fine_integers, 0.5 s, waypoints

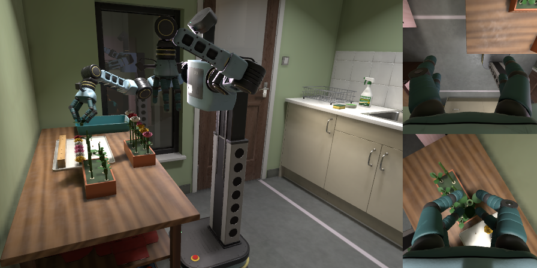R 651 18 283, 27 50 -83, 88 -48 0, 20, tips 19 -18 131, 19 18 131, -19 18 131, -19 -18 131. L 406 451 417, 0 0 -100, 0 -100 0, 112, tips 19 66 131, 19 -66 131, -19 -66 131, -19 66 131. Base. Camera 663 1279 578, -40 -87 -29, -91 41 3
65098,1771,28279,-23593,-14001,-7281,2032,1857,-1835,13074,1857,1817,13080,-1857,1802,13065,-1857,-1827,13072,40639,45120,41708,-31410,-1,34,11170,1856,6610,13104,1857,-6607,13104,-1857,-6607,13104,-1857,6613,13102,0,0,0

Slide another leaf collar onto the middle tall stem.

63204,8221,26334,-23541,-13970,-7375,1982,1857,-1812,13074,1857,1851,13086,-1857,1730,13109,-1857,-1664,13018,40631,45024,41743,-31408,0,16,11170,1856,6610,13104,1857,-6607,13104,-1857,-6608,13104,-1857,6613,13102,9,-57,-4
